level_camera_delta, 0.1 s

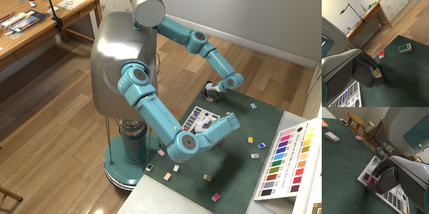R 201 1069 717, 0 100 0, -86 0 51, 32, tips 15 24 124, 21 71 125, 4 71 125. L 289 1077 1012, 0 100 0, 84 0 -54, 34, tips 15 -22 124, 21 -72 126, 4 -71 126. Base. Camera 1102, 1 75 66, 100 -1 0

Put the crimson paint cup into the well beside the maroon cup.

R500497500500500500506t500495500i500503500m500503500 L500500500500500500493t500496500i500504500m500503500 B500500500
